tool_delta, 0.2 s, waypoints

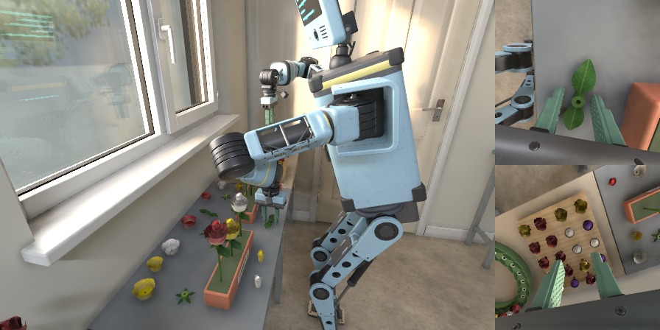R 101 281 1225, 1 100 0, -41 1 -91, 36. L 74 577 815, 0 100 0, -92 0 38, 36. Base. Camera 590, -1 39 92, 100 3 0

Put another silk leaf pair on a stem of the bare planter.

L500500500500500500480 B500500500
